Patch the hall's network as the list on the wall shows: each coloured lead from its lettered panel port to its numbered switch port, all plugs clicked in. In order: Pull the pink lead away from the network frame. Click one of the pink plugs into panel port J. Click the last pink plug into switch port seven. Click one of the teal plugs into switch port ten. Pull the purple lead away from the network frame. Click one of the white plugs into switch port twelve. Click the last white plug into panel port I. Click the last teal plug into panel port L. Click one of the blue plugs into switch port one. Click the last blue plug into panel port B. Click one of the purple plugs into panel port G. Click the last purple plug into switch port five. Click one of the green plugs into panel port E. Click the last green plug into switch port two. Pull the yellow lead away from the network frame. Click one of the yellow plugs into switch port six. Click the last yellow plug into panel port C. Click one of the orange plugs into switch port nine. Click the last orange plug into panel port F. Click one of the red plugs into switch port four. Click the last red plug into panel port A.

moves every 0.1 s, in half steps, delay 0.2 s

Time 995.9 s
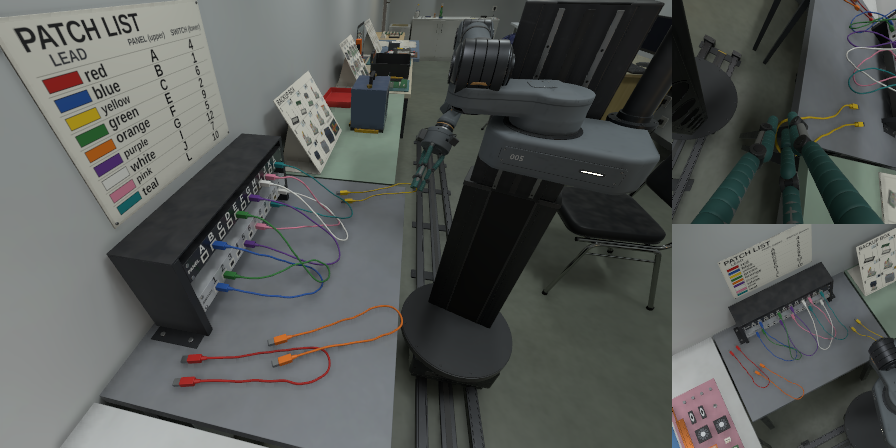C539 R574639478458571443459429442019e599534497

R553524495500486498500
R545522495500488498500
R526514496500492498500
R509504498
Re490506489
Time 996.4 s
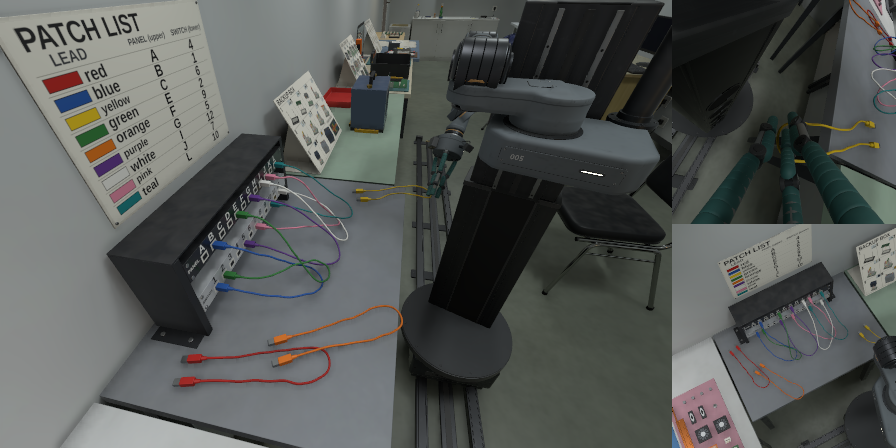C539 R588646476465570438467429438019e604540499

hold
hold
hold
hold
hold
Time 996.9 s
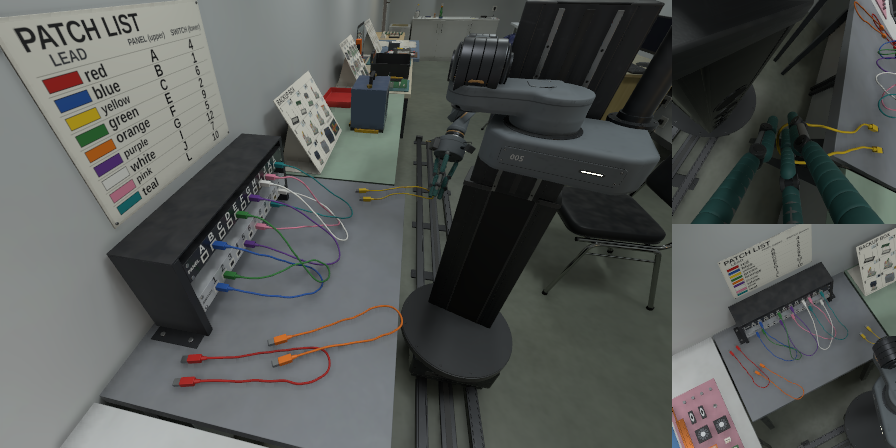C539 R588646476467571438468429437019e604540498

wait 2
R500474500500500500507
R500446500
R498424500
R493418496500504500504e490430475
R475436494500512498500
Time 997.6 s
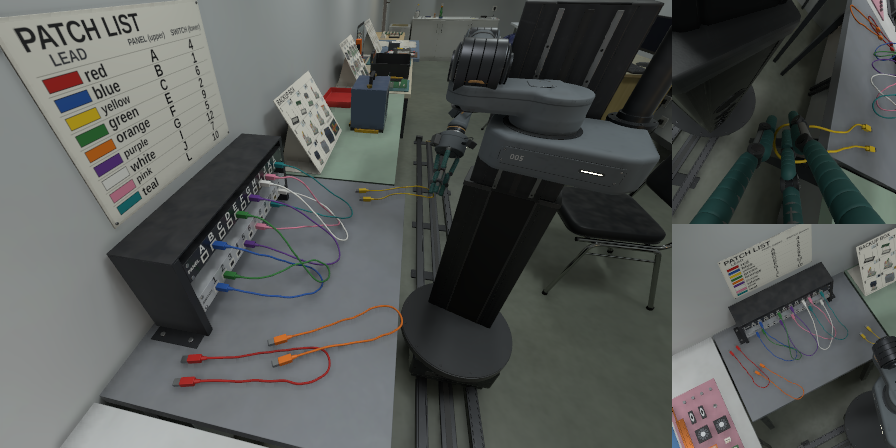C539 R588638476467571438467430437026e603531496

R457462491500522498500
R443480490501530496500
R435488490501534494500
R431492487501534494500
R429492488503534495500
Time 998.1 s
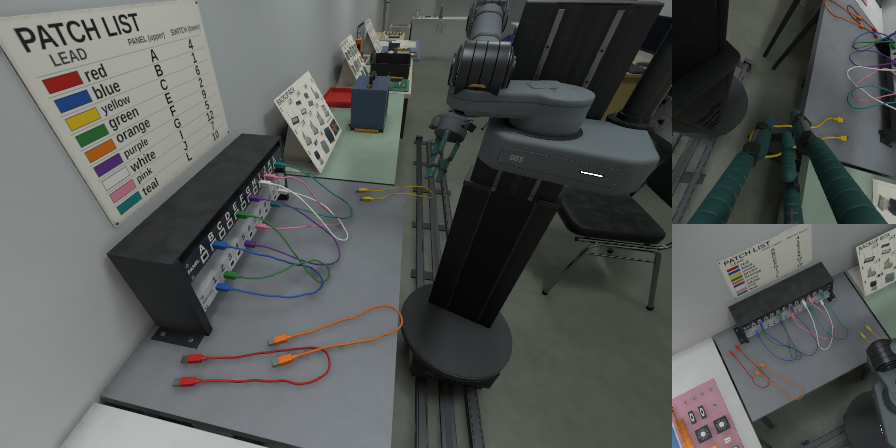C539 R578626474459574446454432443030e599518488

R431492489503536495500
R433492489503536495500
R437492488503536495500
R441490487505536495500
R446490484505536495500
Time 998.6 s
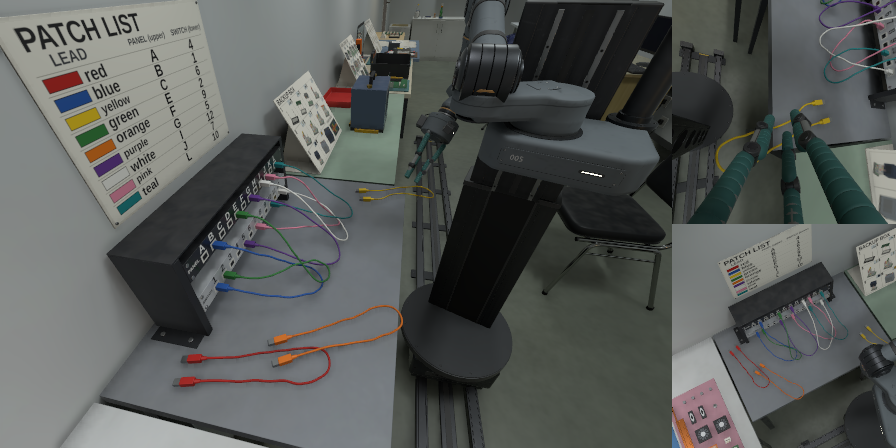C539 R559624471449578464434437459030e592509478

R453492482504534493500
R461492484504534493500
R463492483503536495500
R466494481505536497500
R466500481504532499500e478492457
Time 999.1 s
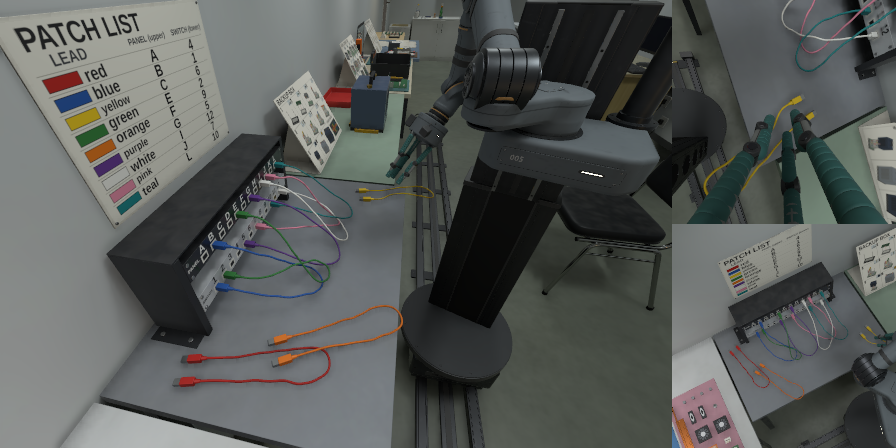C539 R546621467446583485419444481030e585502464

R463514484503524505500e481514485
R463526493500516508500e486534507
R477520500500508506500e493530513
Re499514504
hold
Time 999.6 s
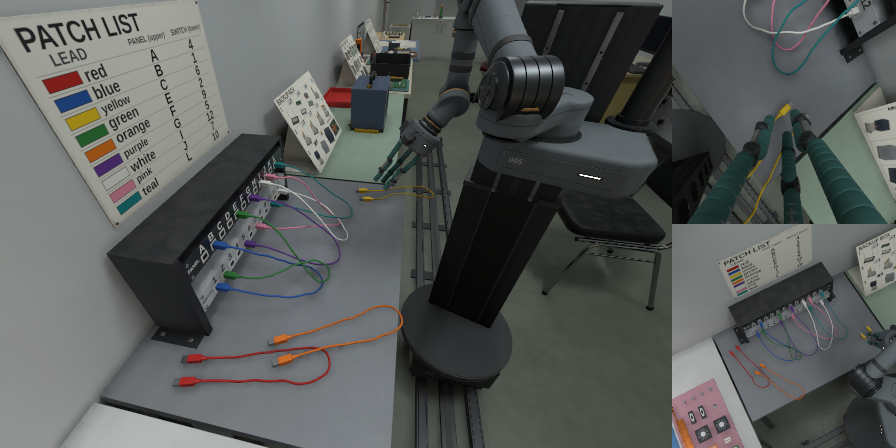C539 R537624463442582499418442499030e580505460

hold
hold
hold
R487514501500502508500e506528518
R475528500500504516500e508554535
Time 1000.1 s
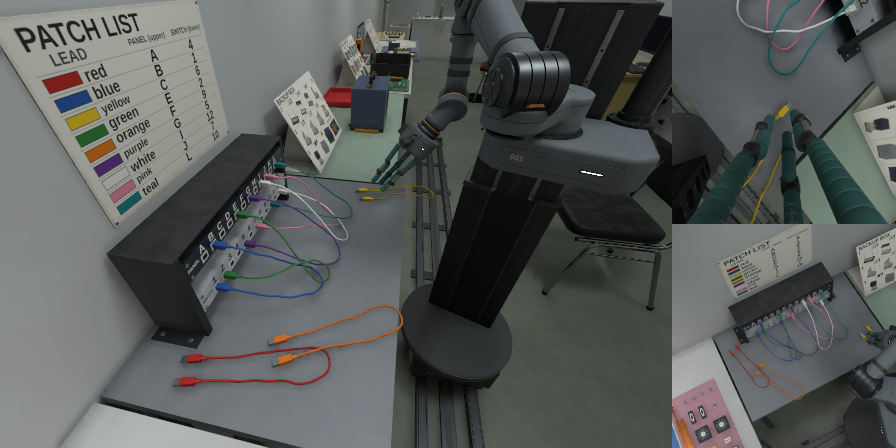C539 R537625463442581500419442499030e580506460

R470538503499506520500e511572540
R472542503499506518500e510574542
R484540500501504513500e509564537
R492534500500502506490e507550531
R498520501
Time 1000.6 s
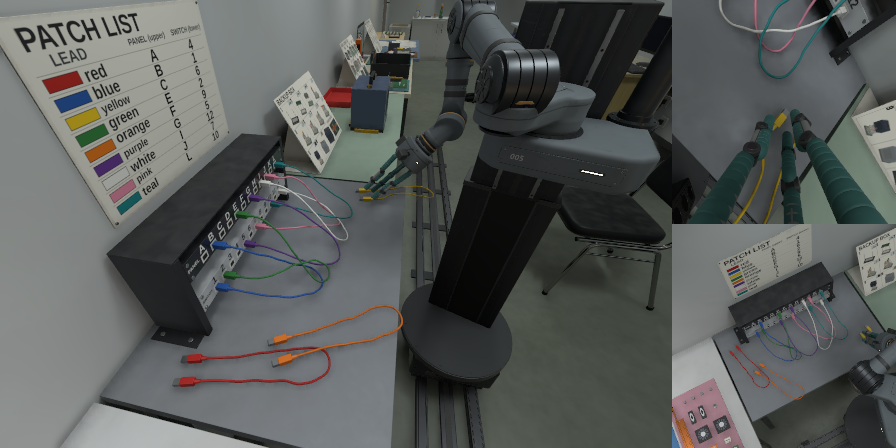C539 R531634463431572502428431503030e582523469

R500512500
hold
hold
hold
R500500500500500500480
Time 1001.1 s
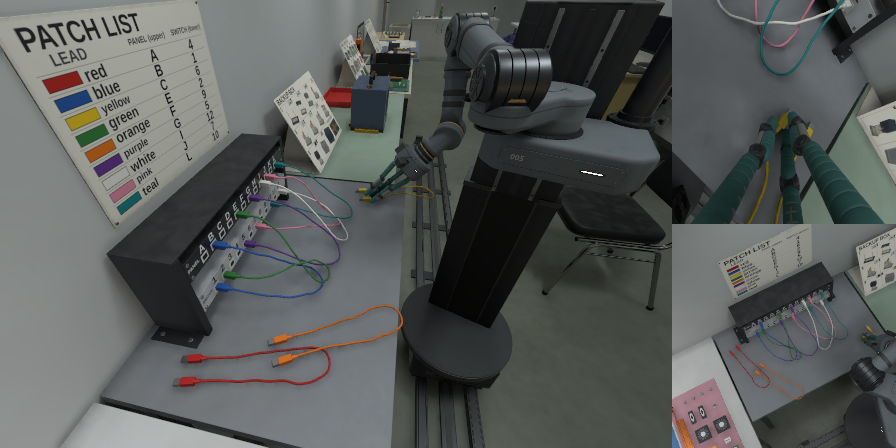C539 R530637463430571503429430503020e583526472

hold
hold
hold
hold
hold
hold
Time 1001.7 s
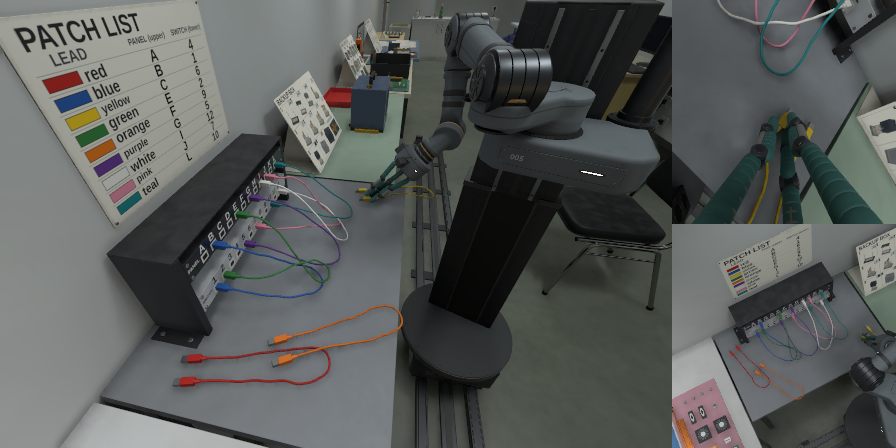C539 R530637463430571503429430502016e583526472

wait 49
R507476498500500494500
R510452494501500488500
R501440478500502490500
R486440457500502494500
R464450437500504500500
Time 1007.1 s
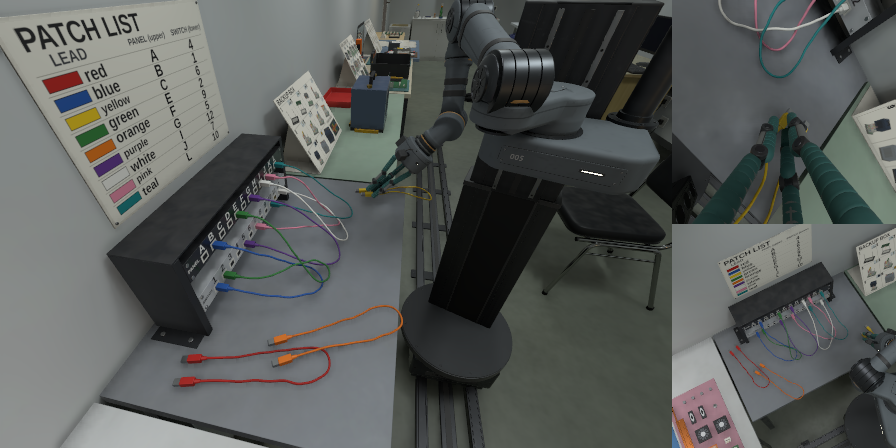C539 R531629461435576504425434503016e580515467

R449464423499504506500
R444472418500506508500e437488429
R444472418500506506500e436484395
R447472417501506502500e438474369
R447470417501506502500e445468365
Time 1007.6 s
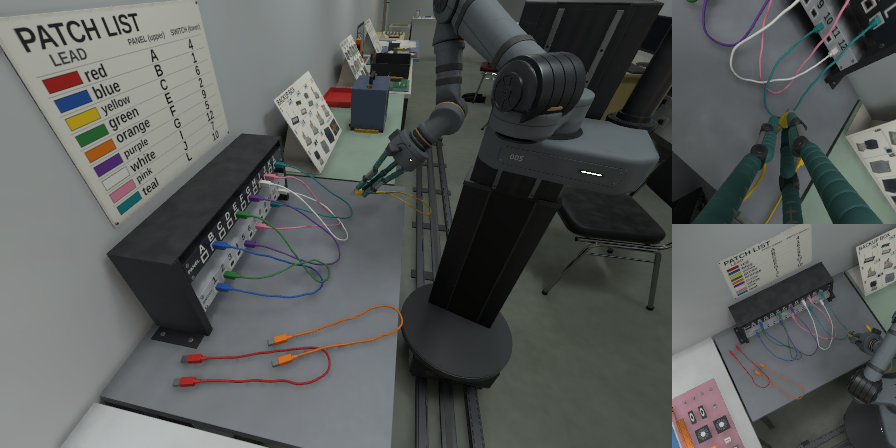C539 R519619442433574506426433507016e565506448

R444470418501506502500e459468360
R444470420501506502500e467472368
R446472418502506500500
R444472418502506500500e494476377
R444472418501506502500
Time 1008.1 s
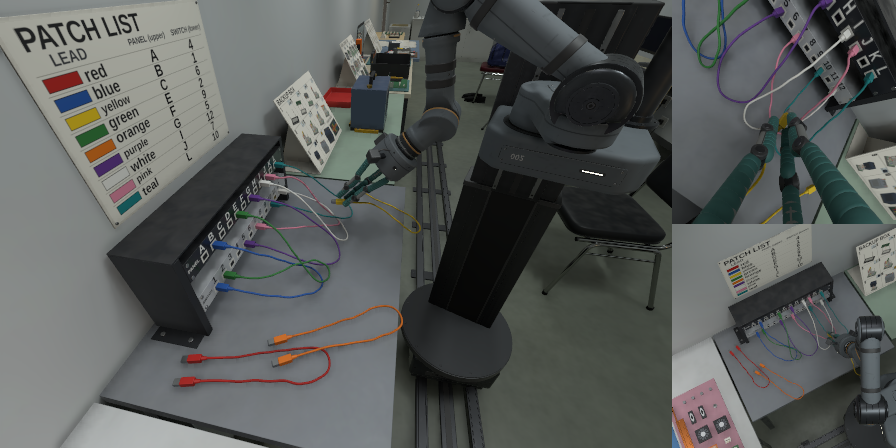C539 R506611422432573510428431510016e555499419

R447470417501506502500
R443476422501506502500
R440484427500506502500
R447502448
R452516471500502500500
